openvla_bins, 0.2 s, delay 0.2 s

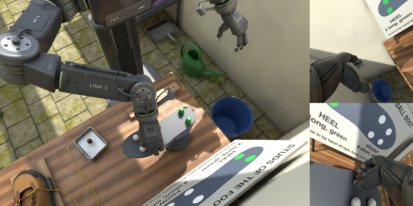R 6 123 684, 4 42 91, 21 88 -42, 20, tips 14 23 104, 20 56 105, 5 55 105, -8 35 52, -18 33 47. L 246 -200 731, 3 44 90, -76 -57 31, 53, tips 13 -7 104, 20 -72 106, 5 -72 105, -8 -34 55, -18 -33 50. Base. Camera 864, -4 -44 -90

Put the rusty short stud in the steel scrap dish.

129 127 128 129 149 170 0 128 129 127 128 127 128 128 128 128 128 128 128 128 128 128 129 128 128 128 128 128 167 128 128 128 128 128 128 128 128 128 128 128 128 128 128 128 128 128 128
